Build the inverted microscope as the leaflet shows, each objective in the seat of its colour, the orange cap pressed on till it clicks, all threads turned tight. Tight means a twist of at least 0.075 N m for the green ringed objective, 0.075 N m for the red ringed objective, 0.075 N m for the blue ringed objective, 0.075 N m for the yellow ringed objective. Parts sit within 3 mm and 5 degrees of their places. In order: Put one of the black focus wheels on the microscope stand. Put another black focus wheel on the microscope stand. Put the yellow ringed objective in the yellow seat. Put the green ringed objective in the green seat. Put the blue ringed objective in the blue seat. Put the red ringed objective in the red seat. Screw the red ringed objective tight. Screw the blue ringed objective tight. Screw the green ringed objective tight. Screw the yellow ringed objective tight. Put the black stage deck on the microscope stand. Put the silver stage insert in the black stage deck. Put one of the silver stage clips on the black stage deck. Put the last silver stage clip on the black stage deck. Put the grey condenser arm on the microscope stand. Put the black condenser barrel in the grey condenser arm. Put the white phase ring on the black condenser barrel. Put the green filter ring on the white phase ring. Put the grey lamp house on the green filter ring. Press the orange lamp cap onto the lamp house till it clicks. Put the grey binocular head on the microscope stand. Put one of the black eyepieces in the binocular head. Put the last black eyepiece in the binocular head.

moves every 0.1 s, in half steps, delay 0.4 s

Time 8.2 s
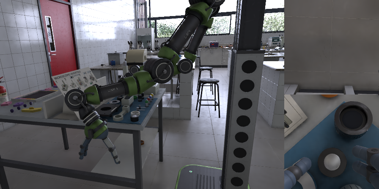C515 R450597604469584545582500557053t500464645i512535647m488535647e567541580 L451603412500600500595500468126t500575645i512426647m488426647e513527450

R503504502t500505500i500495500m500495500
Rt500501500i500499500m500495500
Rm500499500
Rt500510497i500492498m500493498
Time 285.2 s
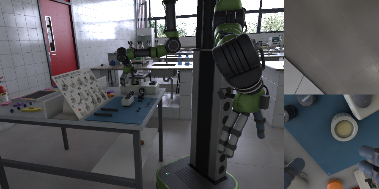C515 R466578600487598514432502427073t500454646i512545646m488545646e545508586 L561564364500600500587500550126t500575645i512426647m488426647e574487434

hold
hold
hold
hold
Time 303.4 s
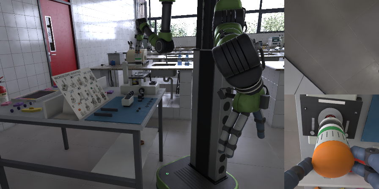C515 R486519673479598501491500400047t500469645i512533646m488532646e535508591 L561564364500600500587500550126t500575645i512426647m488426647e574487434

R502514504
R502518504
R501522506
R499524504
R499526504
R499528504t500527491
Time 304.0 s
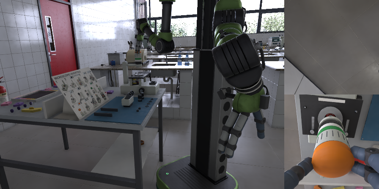C515 R486519673478598502491500400046t500469645i512533646m488532646e535508591 L561564364500600500587500550126t500575645i512426647m488426647e574487434

R499528504
R499528504
hold
R500520503
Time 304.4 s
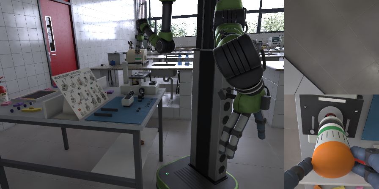C515 R486519673478598502491500400046t500469644i512533646m488532646e535507591 L561564363500600500587500550126t500575645i512426647m488426647e574487434

R500512503
R502506501
R502500501
R503500500
hold
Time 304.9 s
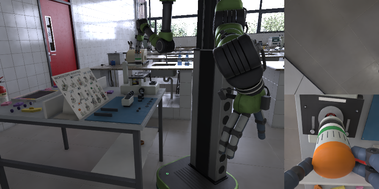C515 R486519673478597502491500400046t500469644i512533646m488533645e535508591 L561564363500600500587500550126t500575645i512426647m488426647e574487434

hold
hold
Rt500514497i500488498m500488498
Rt500499500i500499500m500499500
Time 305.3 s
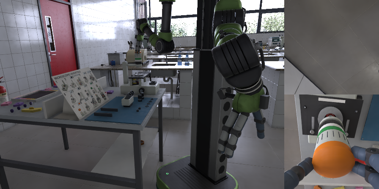C515 R486519673479598501491499400046t500469644i512533646m488533646e535508591 L561563364500600500587500550126t500575645i512426647m488426647e574487434

Rt500499500i500501500m500501500
Rt500498500i500503500m500503500
Rt500498500i500504500m500504500
Rt500491500i500508500m500508500
Rt500480500i500516500m500516500
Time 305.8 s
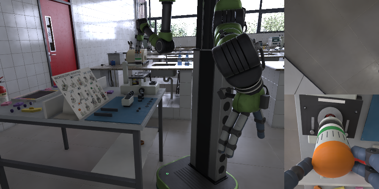C515 R487519673479598501491499400050t500467644i512534646m488534646e535508591 L561563364500600500587500550126t500575645i512426647m488426647e574487434

Rt500475501i500522501m500523501
Rt500473500i500527500m500527500
Rt500477500i500520500m500520500
Rt500485500i500514500m500514500
Ri500507500m500507500
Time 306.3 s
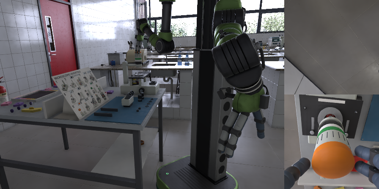C515 R487519673479598501491499400074t500454645i512545646m488545646e535508591 L561563364500600500587500550126t500575645i512426647m488426647e574487434

hold
hold
R500498503
R500496503
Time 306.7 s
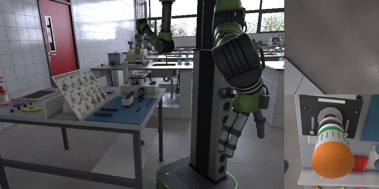C515 R487519673479598501491500400125t500428645i512570647m488570647e535508591 L561563364500600500587500550126t500575645i512426647m488426647e574487434

R500484497
R497466490498502499500
R490444473495502496500
R480424450490504493500
R471418423490504490500
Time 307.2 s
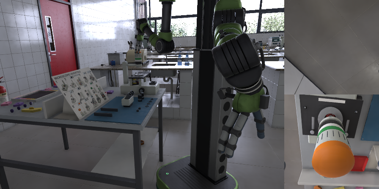C515 R486519673479598501491500400126t500427646i512572647m488572647e535508591 L561563364500600500587500550126t500575645i512426647m488426647e574487434

R461426398490502490500
R457450387496498492500
R458480386502494497500
R465504404507494500500
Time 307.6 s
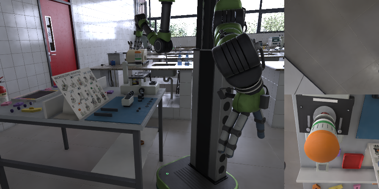C515 R484508666482598499489497401126t500427646i512572647m488572647e531507595 L561563364500600500587500550126t500575645i512426647m488426647e574487434

R477516430506494502500
R487516460505494504500
hold
hold
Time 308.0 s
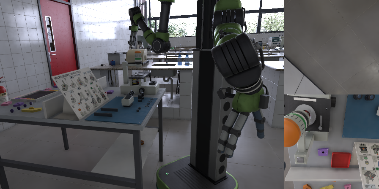C515 R476503648485599499491497400126t500427646i512572647m488572647e531507592 L561563364500600500587500550126t500575645i512426647m488426647e574487434

R500502503500500500500
hold
hold
B500501499
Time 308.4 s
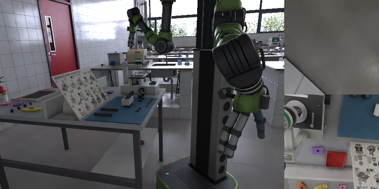C515 R475505643484599501494500400126t500427646i512572647m488572647e534508588 L561563364500600500587500550126t500575645i512426647m488426647e574487434

B496507490
R502500501 B490518473
B484530454
B480538443
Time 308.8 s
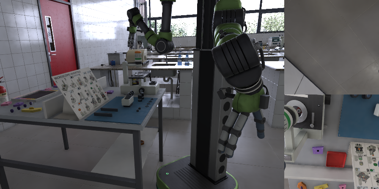C515 R475505643484599501493500400126t500427646i512572647m488572647e535508588 L561563364500600500587500550126t500575645i512426647m488426647e574487434

B479542439
B480539443
B484531453
B490519470
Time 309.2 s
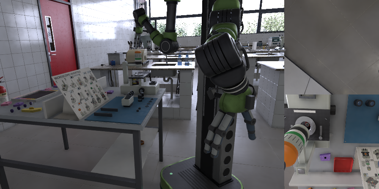C515 R497505649485599502481500402126t500427646i512572647m488572647e550508587 L549563361500600500592500539126t500575645i512426647m488426647e571487429

hold
hold
hold
hold
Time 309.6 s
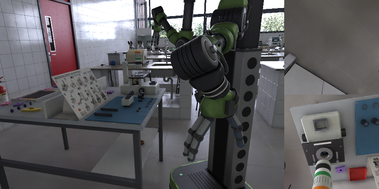C515 R526504649484599505468500405126t500427646i512572647m488572647e569508582 L538564357500600501597500526126t500575645i512426647m488426647e567487423

hold
hold
hold
hold
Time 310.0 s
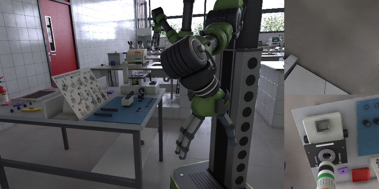C515 R523505652485599505468500405126t500427646i512572647m488572647e568508583 L535563360501600500597500526126t500575645i512426647m488426647e566487424

hold
hold
hold
hold
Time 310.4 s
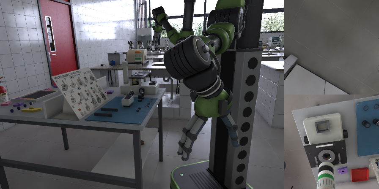C515 R525504650485599505468500405126t500427646i512572647m488572647e569508582 L537564358500600500597500526126t500575645i512426647m488426647e567487423

hold
R494498485
R481500466498500499500
R457512435497498498500
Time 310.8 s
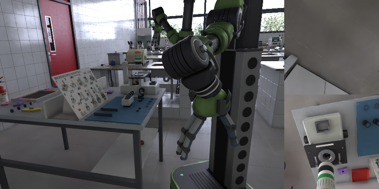C515 R525505651485599505468500405126t500427646i512572647m488572647e569508582 L536563359500600500597500526126t500575645i512426647m488426647e567487423

R439528409496498495500
R423552389496496495500
R416570382498496496500
R415586381498494496500
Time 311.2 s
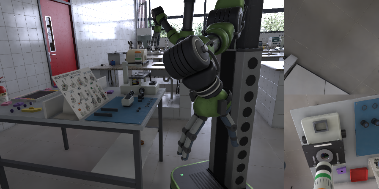C515 R522505646485599504468500405126t500427646i512572647m488572647e569508581 L536563359500600500597500526126t500575645i512426647m488426647e567487423

R415596383
R418604386497494498500
R419608389497494498500
R419610389498496496500
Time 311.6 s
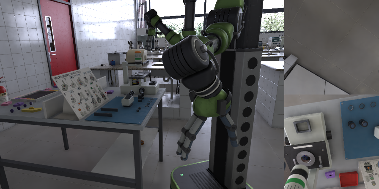C515 R508515627488599503470500405126t500427646i512572647m488572647e574508578 L536564359500600500597500526126t500575645i512426647m488426647e567487423

R419612391498498496500
R422616391496500495500
R423618392496502495500
R425620393495504494500
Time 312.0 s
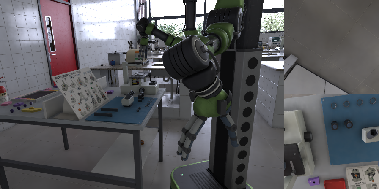C515 R494532609491600503473500404126t500427646i512572647m488572647e574508578 L536563359500600500597500526126t500575645i512426647m488426647e567487423

R425622396496504492500
R429626404495504494500
R437630415496502495500
R449624431495498496500
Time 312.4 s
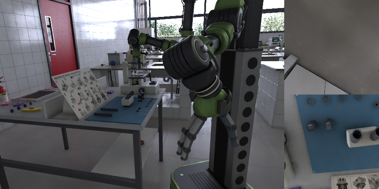C515 R481551591494600502472501404126t500427646i512572647m488572647e565508578 L536563359500600500597500526126t500575645i512426647m488426647e567487423

R463612449497496498500
R479584472497494498500
R490556487
R497530498
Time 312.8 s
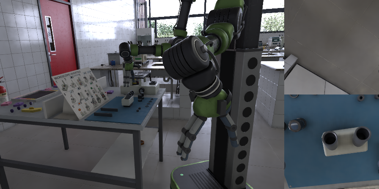C515 R470572576499600501471501404126t500427646i512572647m488572647e551505575 L536564358500600500597500526126t500575645i512426647m488426647e567487423

hold
hold
hold
hold
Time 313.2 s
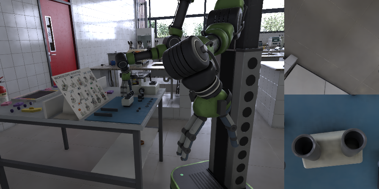C515 R467583572500600500474500404126t500427646i512572647m488572647e544504573 L536564358500600500597500526126t500575645i512426647m488426647e567487423

hold
hold
R500498503
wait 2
R503516502502498501500t500505500i500496500m500495500
R505534504502494501500
R506546502i500496500
R503548502t500504500i500497500m500496500
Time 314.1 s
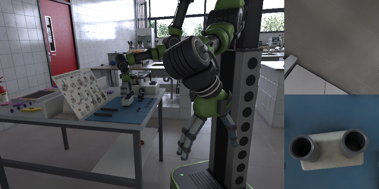C515 R467584572500600500474500404126t500427646i512572647m488572647e544504573 L536564359500600500597500526126t500575645i512426647m488426647e567487423

R502542501t500504500i500496500m500496500
R502532501t500505500m500496500
R502520501t500504500i500497500m500496500
R502510501t500504500i500497500m500496500
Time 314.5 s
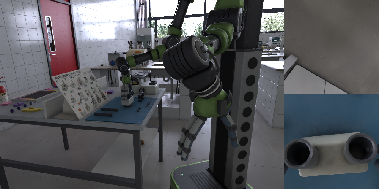C515 R468590573499600501476500403117t500432646i512567647m488566647e543503572 L536564359500600500597500526126t500575645i512426647m488426647e567487423

Rt500499500i500497500
Rt500499500i500497500m500501500
Ri500497499
Ri500497499
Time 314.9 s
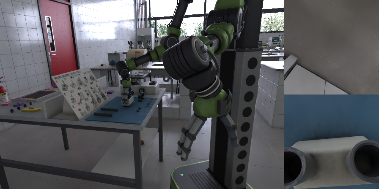C515 R468594573499600501476500403108t500437646i512563647m488561647e541502572 L536564359500600500597500526126t500575645i512426647m488426647e567487423

Rt500506501i500498500m500496500
Rt500518502i500489502m500487501
R500496503t500529502i500480503m500478502
R500490503t500531501i500477502m500477502
R504478505t500531500i500474501m500475501
R507460510t500529500m500474501
R515442526i500473501
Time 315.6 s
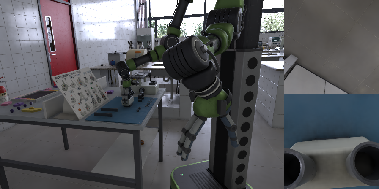C515 R468595573499600501476500403104t500439646i512560647m488560647e541502572 L536564359500600500597500526126t500575645i512426647m488426647e567487423

R525424546498500499500m500473501
R538416569
R548414586
R555418599498502499500
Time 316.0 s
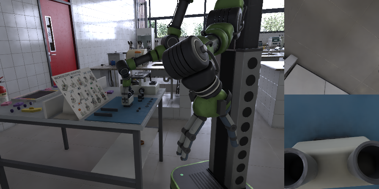C515 R468591573499600500476500403102t500441646i512560647m488560647e544504573 L536564359500600500597500526126t500575645i512426647m488426647e567487423

R559424607498502496500
R560428610
R562434614
R563438615500500497500
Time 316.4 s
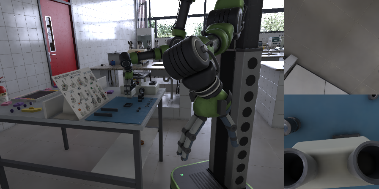C515 R474578584500600499476499403102t500441646i512560647m488560647e556507577 L536563359500600500597500526126t500575645i512426647m488426647e567487423

R565444617500502497500
R566450618500502497500
R565456619500502497500
R566464622
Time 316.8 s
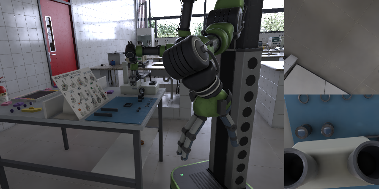C515 R484567602501600498476498403102t500441646i512560647m488560647e566508579 L536563359500600500597500526126t500575645i512426647m488426647e567487423

R564472624498500496500
R565486627
R565500627495502496500
R562512627
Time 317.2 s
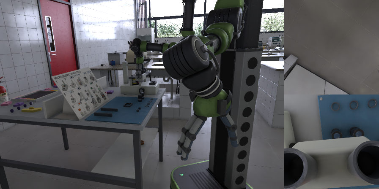C515 R494560621503600497475498403102t500441646i512560647m488560647e571508579 L536563359500600500597500526126t500575645i512426647m488426647e567487423

R560524626495500496500
R554534618495500496500
R548540606
R535538584497500498500
